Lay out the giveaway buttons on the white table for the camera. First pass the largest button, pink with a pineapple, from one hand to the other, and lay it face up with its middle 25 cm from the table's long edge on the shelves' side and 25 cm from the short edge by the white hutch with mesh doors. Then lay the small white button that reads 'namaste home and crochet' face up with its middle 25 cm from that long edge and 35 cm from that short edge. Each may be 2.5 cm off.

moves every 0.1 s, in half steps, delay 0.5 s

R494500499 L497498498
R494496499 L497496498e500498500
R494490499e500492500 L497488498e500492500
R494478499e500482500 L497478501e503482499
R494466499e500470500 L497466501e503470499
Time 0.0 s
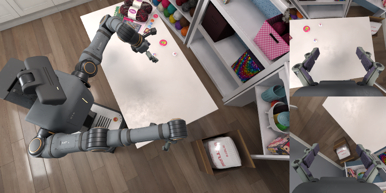C571 R530704273500600500534500594106e453674266 L512691382554583512535491407106e447692431

R494454499e500458500 L497454501e500458500
R494444499e500448500 L497442498e492438502
R494434499e500440500 L497430498e476416504
R494426499e498436499 L497424498e461396507
R494426499e498434499 L497424498e466402505
R494430499e500436500 L497430498e489424503
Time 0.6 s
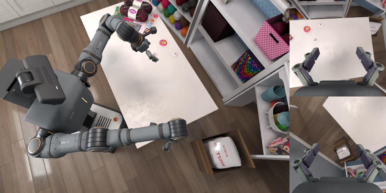C571 R530701273500600500534500594106e453670266 L512688382554583512535491407106e447688431

R497434498e500436500 L498430496e495432501
R497436498e500438500 L500432496e503440499
R497436498e500438500 L499432497e503440499
R494436499e500438500 L498434496e505444499
R494436499e500438500 L497432498e505442499
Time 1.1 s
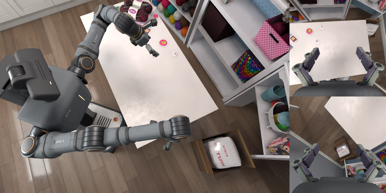C571 R529688273500600500534500594106e453658266 L511675382555583512535491407106e442670432

R496436500e500438500 L497434498e503440499
R496436500e500438500 L497432498e503440499
R496432500e500436500 L497430498e490426501
R494432499e500436500 L498432496e496432500
R494434499e500436500 L497432498e503440499
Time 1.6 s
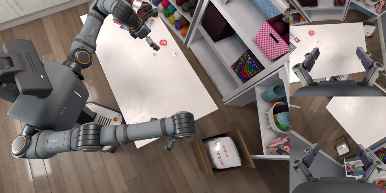C571 R530676273500600500534500594106e453645266 L512663382555583512535490407106e442658432

R495434497e500438500 L498432496e504442500
R497436498e500438500 L499432497e503440499
R497436498e500438500 L499434497e504442500
R494436499e500438500 L497434498e505442499
R494434499e500436500 L497434498e504442500
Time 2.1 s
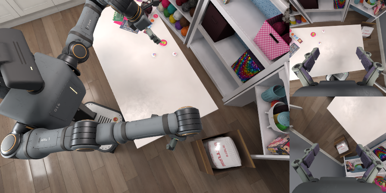C571 R530663273500600500534500594106e453633266 L512650382555583512535490407106e441645432

R494436499e500438500 L497434498e504442500
R494440499e500438500 L497438498e518458497
R494448499e502442501 L497446498e537478492
R494458499e502454501 L497456498e535486493
R494472499e502470501 L498470499e522488495
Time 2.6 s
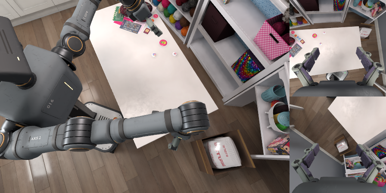C571 R530651273500600500534500594106e453620266 L512638382555583512535490407106e442633431

R494484499 Le508490498
hold
hold
hold
hold
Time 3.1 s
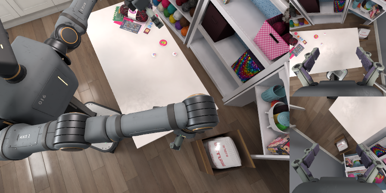C571 R530641273500600500534500594106e453610266 L512627382554583512535490407106e447627431

hold
L499498497498500499500
L508500495494494499500
L523506493483488497500
L546514490469476498500
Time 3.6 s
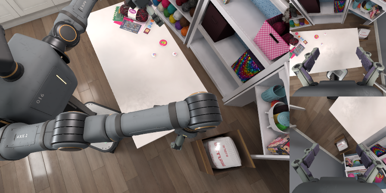C571 R530639273500600500534500594106e453609266 L512626382554583512535491407106e447627431

L573526488454464495500e523524493
L598540489439450496500e527530490
L619556492428438496500e528538489
L636574503417424499500e529548487
L651598516409410499500
L658626537404396501500
L657658562402384504500
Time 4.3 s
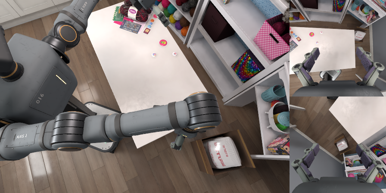C571 R530639273500600500534500594106e453609266 L520629381555584505547475415106e450629430

L647688589404376505500
L626718616408370505500
L596746642413366506500
L557766665421366504500
L514774681429368502500
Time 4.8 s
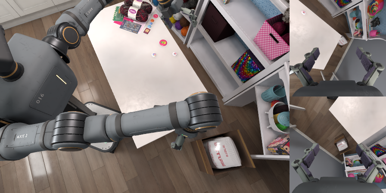C571 R530639273500600500534500594106e453609266 L548646383556582488578443477106e455640427

L469772691440374499500
L430760694450382498500
L399740687461392495500
L379712674468404495500
R490500497 L369680655476418493500
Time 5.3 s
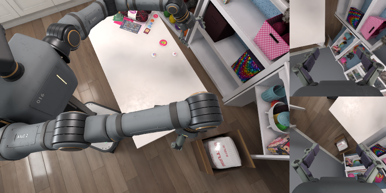C571 R530639273500600500534500594106e453609266 L570691407562578491557463573106e453656425

L371644632483432494500
L384610607487446494500
L406578579491460495500
L434548551495474497500
L463524527
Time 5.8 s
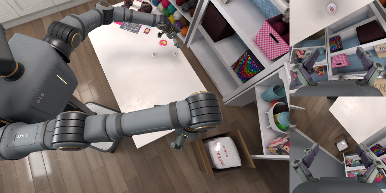C571 R530639273500600500534500594106e453609266 L557739443562577514489491599106e444668424

L481508512
hold
hold
hold
hold
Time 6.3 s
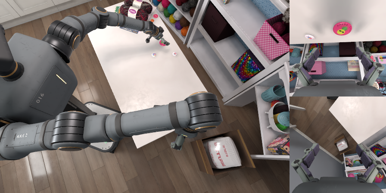C571 R530639273500600500534500594106e453609266 L538758461559577526459501591106e438672423

hold
hold
L496492495
L494492494
hold
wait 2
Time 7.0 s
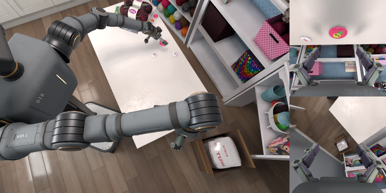C571 R530639273500600500534500594106e453609266 L537759462558577527457500590106e438672423

hold
L497512501500498500486
L501532503501498498472
L501548505
L502554504501500498470
L502546501
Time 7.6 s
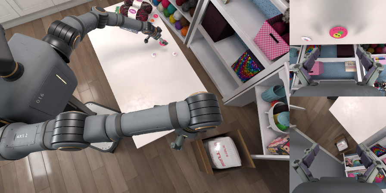C571 R530639273500600500534500594106e453609266 L536758462558577527457500590106e437671424

L498536499502500501500
L497522498
L495510497
hold
L497498498500500500485
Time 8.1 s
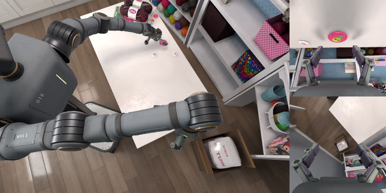C571 R530639273500600500534500594106e453609266 L537766463558576528457500590074e441679417

hold
hold
hold
hold
hold
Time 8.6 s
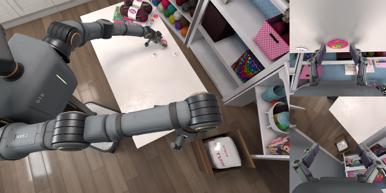C571 R530639273500600500534500594106e453609266 L537770463558577528457500590073e444682414

R498524496509506501500e512526488 L497470498500500500496
R501552494519510504497e520552479 L495446492
R506584490530518509500e521580468 L491426472501508498500
R508602486537522508496 L485424440501518498500
R507610485540524510500 L477444399500530500500
R502614485541526509500 L468468367499540502500
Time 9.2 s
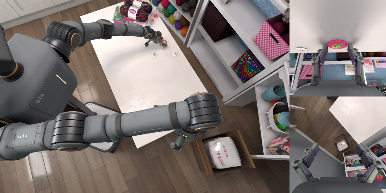C571 R530639273500600500534500594106e453609265 L537770463558577528457500590061e444682414

R499618486540528510500 L464488347499546502500
R497622486538530514496 L459496340497550501500
R492624486537530516500 L460496338497550501500
R489622484536530517500 L457496339497550501500
R483620482536532514500 L457496339497550501500
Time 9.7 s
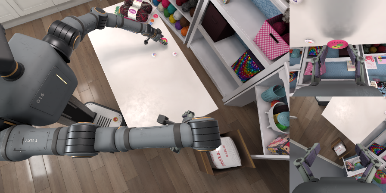C571 R533656271495598521545484588102e457627258 L536758455561576524465499594061e434668426

R478618482535532516497 L458494341499550502500
R472618481534534518500 L457494343499550502500
R466616482533534520500 L458494344499548502500
R462616482532534521500 L458494344499548502500
R456614480530534520497 L458494344498550499500
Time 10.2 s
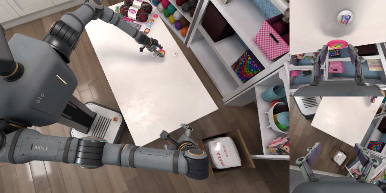C571 R532680269493589546564469570098e456646251 L530758425565576504496499600061e432660430

R449614481529534522500 L458494344498550499500
R442612479529536522500 L460494345498550499500
R435612480528536524500 L461494344500550500500
R431610479527536525496 L462494342499550502500
R424608480525534524500 L462494342499550502500
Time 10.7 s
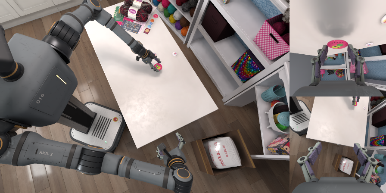C571 R528703265495575566581465546094e450665245 L523758395562577483527499596061e427666429

R419604479524534526500 L461494344497550501500
R414600481524534526500 L461494344497550501500
R411594481523534528497 L461494344498550499500
R411588481521532527500 L461494344498550499500
R414578483520530526500 L461496344500550500500
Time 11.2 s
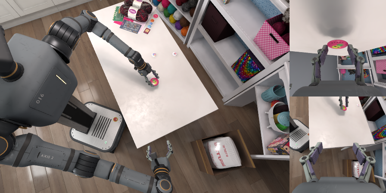C571 R517725261502562579594473519088e437682241 L516759366553577465556499583061e419683418

R428564487517524522500 L463496345499550502500
R443548489513518517500 L463496345499550502500
R466530494 L462496346499550502500
R480516498503506507500 L463500349499548502500
R493504500 L464510362499544502500
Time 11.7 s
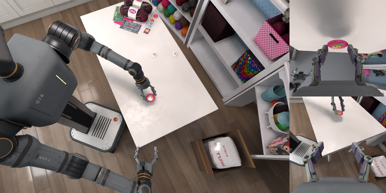C571 R501744258511550586599490494085e420696239 L509758336540577450579499561061e414700396

L470524384499538502500
L478544421500526500500
L486556457
L493556484
L497544498498502499514
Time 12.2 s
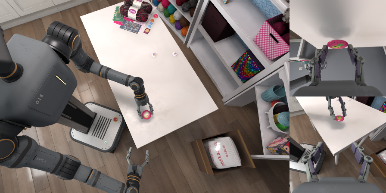C571 R492752256515545588599500483085e414699238 L502759307521577440595499532061e414709366

L497526501
L499512502
hold
hold
hold
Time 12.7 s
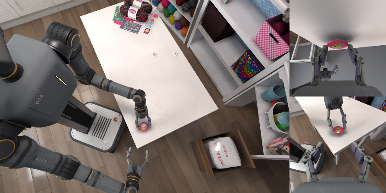C571 R492752256515545588599500483085e414699238 L499768294512577437598500518061e417709357

hold
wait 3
R496496502 L501500503
hold
L500500504
hold
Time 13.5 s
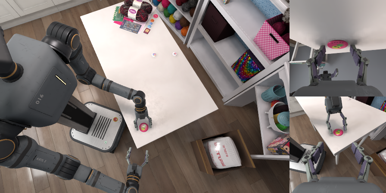C571 R492752256515545588599500483085e414699238 L499770294512577437598500518075e417709357

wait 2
L502478504500500500508
L506458506502498501500
L515448514508490507500
L522452522518482513500
L531460530524476519500
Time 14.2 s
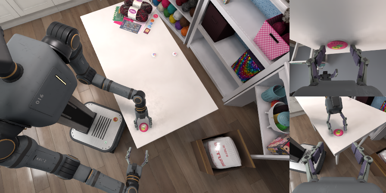C571 R492752256515545588599500483085e413699238 L499770294512577437598500518075e418709358

L539468535529470522500
L543474540530468523500
L547476542532468524500
L546476544532468524500
R499498506 L546476544534468525500
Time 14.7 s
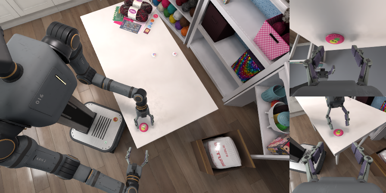C571 R492752256515545588599500483085e413699238 L502763297512581443597503525083e419709357

R502502527 L545476546532466524500
R507508554 L546476544532466524500
R515514588 L545476546532466524500
R518518614 L545476546532468524500
R521522632 L545474546532468524500
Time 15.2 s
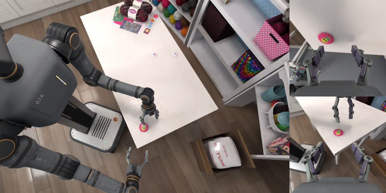C571 R492752256515546588599500483085e413699238 L511758305508593463588511546083e430708354

R522524634 L544474543532468524500
R521530620 L544474543532468524500
R515538600 L544474543533468522500
R510540572 L544472543533468522500
R504536547 L542472542533468522500
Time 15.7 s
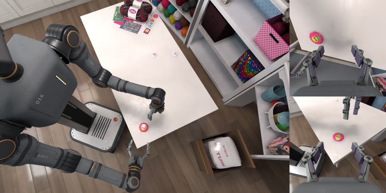C571 R495755272515545588599500483085e414701248 L520754313498599484573513567083e445704350

R502524524 L540472538530468523500
L535474535527472521500
L524480526520480514500
hold
hold
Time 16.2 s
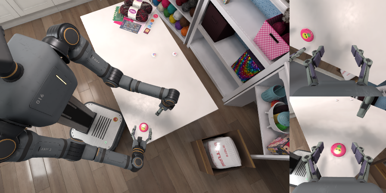C571 R498762291515545588599500483085e418700257 L529750322483598504555507583083e462694347

hold
hold
hold
hold
hold
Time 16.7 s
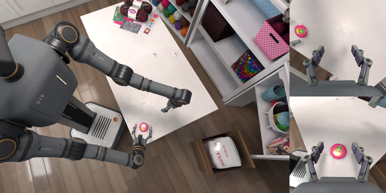C571 R498764292515545588599500483085e419700258 L534747327472595513543501590083e473684345

hold
R497498498
hold
L496498500
R498496499
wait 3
R501514503501500498493
R504530505501500498488
R504538505
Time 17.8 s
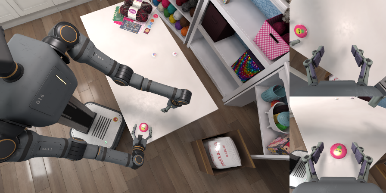C571 R498764292515546588599500483085e419700258 L534747326472595513543500590083e472684345

R502534504
hold
R497510501
R496502500
R496498500499500502484
hold
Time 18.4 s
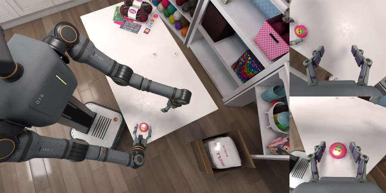C571 R499768292515545588599500483073e426696255 L534747327472595513543500590083e472684345

hold
hold
hold
hold
R495498501500500500494
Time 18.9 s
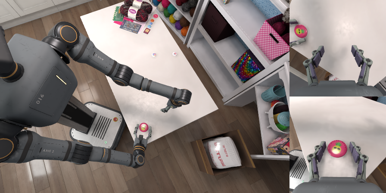C571 R499771292515545588599500483071e428694254 L534747327472595513543500590083e472684345

hold
hold
hold
hold
R499480502
R504462505
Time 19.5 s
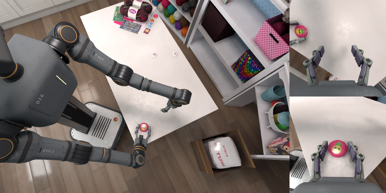C571 R499770292515545588599500483061e428693254 L534747327472595513543500590083e472684345

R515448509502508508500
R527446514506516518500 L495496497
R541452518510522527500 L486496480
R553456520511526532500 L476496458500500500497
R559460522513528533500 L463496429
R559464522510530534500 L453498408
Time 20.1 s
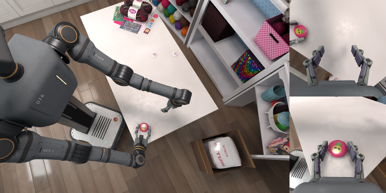C571 R500768293515545588599500483061e424697256 L534747326472595513543500590083e472684345

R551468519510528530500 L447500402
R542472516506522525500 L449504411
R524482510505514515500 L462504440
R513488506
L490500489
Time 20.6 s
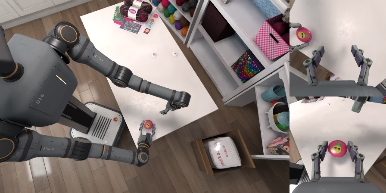C571 R509759296520543588593520469055e428694258 L531747320472595513543501590080e470685340

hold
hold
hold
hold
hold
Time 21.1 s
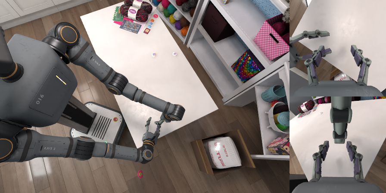C571 R516756299524543587585533460056e432691258 L523747306472595513543500590080e466686334

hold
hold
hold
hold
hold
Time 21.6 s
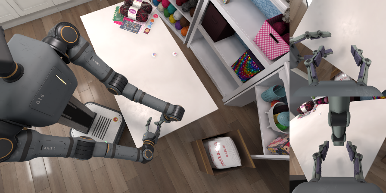C571 R516756299525543587585533460056e432691258 L523747306472595513543500590080e466686334

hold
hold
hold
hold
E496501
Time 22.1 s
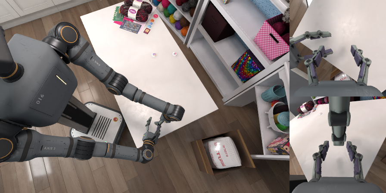C571 R516756299525543587585533460056e432691258 L523747306472595513543500590080e466686334

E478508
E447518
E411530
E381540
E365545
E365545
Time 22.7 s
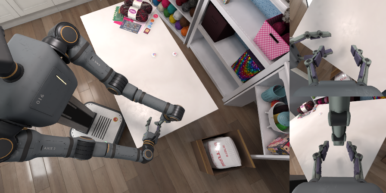C571 R516756299525543587585533460056e432691258 L523747306472595513543500590080e466686334

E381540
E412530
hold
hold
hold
